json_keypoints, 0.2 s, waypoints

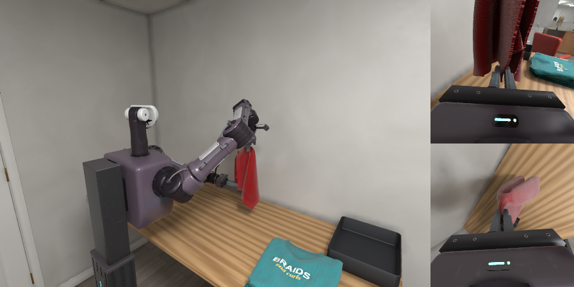R 618 -175 445, 33 28 -90, -59 -68 -43, 5. L 603 -117 216, 40 -90 -14, -91 -41 0, 9. Base. Camera -413 -844 779, 73 64 -24, 66 -75 0
{"right": {"points": [578.4, -208.5, 553.4, 625.3, -166.1, 450.7, 610.5, -183.1, 439.9]}, "left": {"points": [554.2, -8.8, 232.8, 589.5, -123.2, 216.2, 615.9, -111.4, 216.2]}, "base": [0.0, 0.0, 0.000]}

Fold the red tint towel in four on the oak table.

{"right": {"points": [578.5, -208.2, 553.7, 625.3, -166.2, 450.8, 611.0, -182.5, 440.4]}, "left": {"points": [553.8, -7.7, 233.4, 593.0, -120.3, 216.9, 611.3, -112.2, 216.9]}, "base": [0.0, 0.6, 0.000]}
